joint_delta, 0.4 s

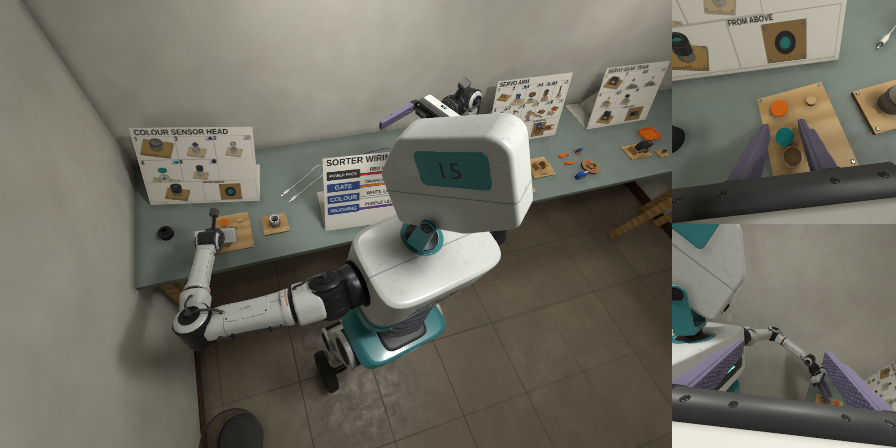R joints 54 34 -4 113 -49 82 -16, 328 -89 537, -21 98 -7, 98 20 -8, 128. L joints 47 77 -72 95 -102 32 2, 533 422 36, 56 -18 -81, -30 -95 1, 46. Torso joints 394. Base. Camera -141 393 1165, 41 -29 -86, -43 -90 10

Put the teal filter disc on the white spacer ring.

L489488496482498485494497
